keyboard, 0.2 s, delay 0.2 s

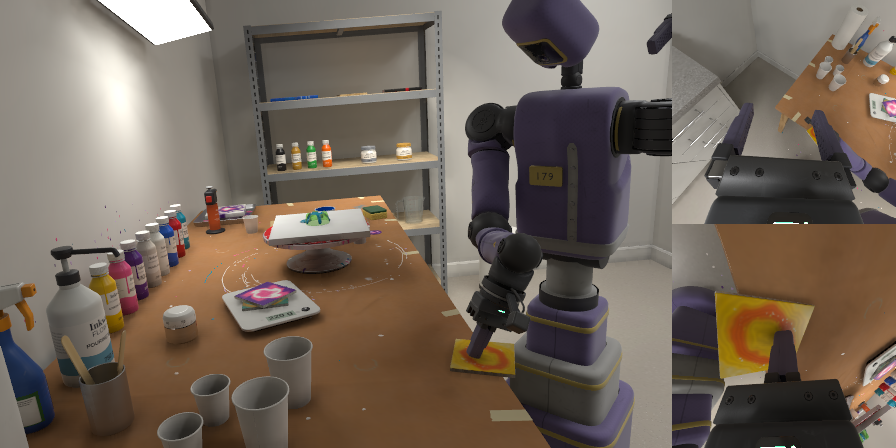R 200 426 736, -41 91 -4, -91 -41 -8, 0. L 410 -32 590, -73 49 -48, -54 2 84, 68. Camera 448, -2 25 97, 100 8 0

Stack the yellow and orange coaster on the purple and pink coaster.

R> d11 r5 w4 k1 q4 j6 L> w1
